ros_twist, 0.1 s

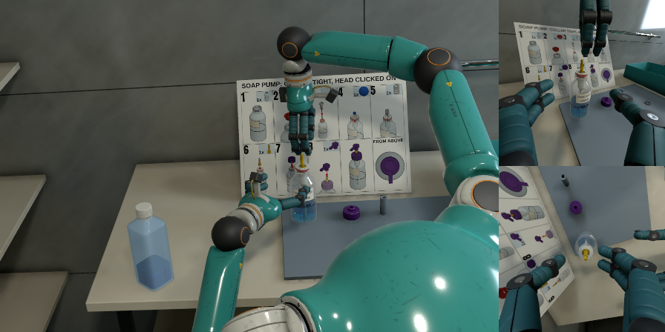R 587 -254 1011, -2 -8 -100, -59 80 -5, 48, tips 0 -33 145, 12 32 146, -12 32 147. L 547 -152 952, 44 -89 -9, -89 -45 0, 83, tips 0 51 145, 12 -50 147, -12 -49 146. Base. Camera -578 674 1768, 73 -48 -48, -58 -81 -7

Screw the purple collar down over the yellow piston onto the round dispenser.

right_twist: {linear: {x: -0.108, y: -0.101, z: -0.106}, angular: {x: -0.04, y: -0.75, z: 0.04}}
right_gripper: {position: 0.048}
right_thumb: {thumb_x: 0.000, thumb_y: 0.000, thumb_z: 0.000}
right_index: {index_x: 0.000, index_y: 0.000, index_z: 0.000}
right_middle: {middle_x: 0.000, middle_y: 0.000, middle_z: 0.000}
left_twist: {linear: {x: 0.000, y: 0.000, z: 0.000}, angular: {x: 0.00, y: 0.00, z: 0.00}}
left_gripper: {position: 0.084}
left_thumb: {thumb_x: 0.000, thumb_y: 0.000, thumb_z: 0.000}
left_index: {index_x: 0.000, index_y: 0.000, index_z: 0.000}
left_middle: {middle_x: 0.000, middle_y: 0.000, middle_z: 0.000}
cmd_vel: {linear: {x: 0.000, y: 0.000}, angular: {z: 0.00}}
